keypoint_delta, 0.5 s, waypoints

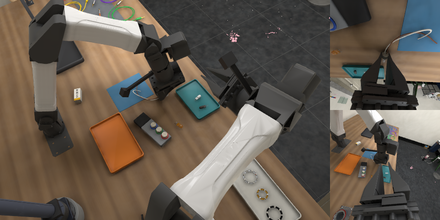R 35 509 420, -54 37 76, 65 -39 65, 18. L -109 781 568, 16 99 5, -32 1 95, 16. Camera 796, -10 83 55, 99 12 0

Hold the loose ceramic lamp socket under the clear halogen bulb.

R499500499502501502502500502 L501500501501499495498499504
